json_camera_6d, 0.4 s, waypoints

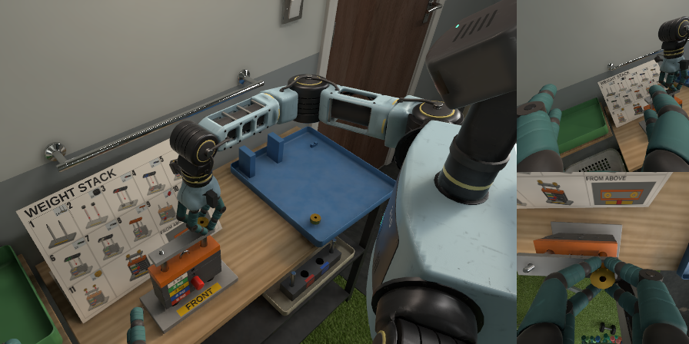R -124 113 855, -3 75 66, 72 -44 54, 2, tips 19 -9 130, 19 9 130, -19 9 129, -19 -9 130. L -208 200 452, -51 -52 68, 82 -5 58, 112, tips 19 66 131, 19 -66 131, -19 -66 131, -19 66 131. Base. Camera 871, 3 -75 -66
{"right": {"position": [-0.124, 0.113, 0.855], "rotation": [-0.696, -0.488, 0.526, 0.717, -0.443, 0.538], "gripper": 0.002, "thumb": [0.019, -0.009, 0.130], "index": [0.019, 0.009, 0.130], "middle": [-0.019, 0.009, 0.129], "ring": [-0.019, -0.009, 0.130]}, "left": {"position": [-0.208, 0.200, 0.452], "rotation": [0.265, -0.851, -0.454, 0.816, -0.054, 0.576], "gripper": 0.112, "thumb": [0.019, 0.066, 0.131], "index": [0.019, -0.066, 0.131], "middle": [-0.019, -0.066, 0.131], "ring": [-0.019, 0.066, 0.131]}, "base": [0.000, 0.000, 0.000]}

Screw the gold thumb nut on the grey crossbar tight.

{"right": {"position": [-0.125, 0.112, 0.854], "rotation": [0.237, -0.636, 0.734, 0.971, 0.180, -0.158], "gripper": 0.000, "thumb": [0.018, -0.001, 0.126], "index": [0.019, -0.007, 0.122], "middle": [-0.019, -0.005, 0.122], "ring": [-0.019, 0.008, 0.122]}, "left": {"position": [-0.208, 0.199, 0.453], "rotation": [0.266, -0.850, -0.454, 0.818, -0.050, 0.573], "gripper": 0.112, "thumb": [0.019, 0.066, 0.131], "index": [0.019, -0.066, 0.131], "middle": [-0.019, -0.066, 0.131], "ring": [-0.019, 0.066, 0.131]}, "base": [0.000, -0.001, 0.001]}
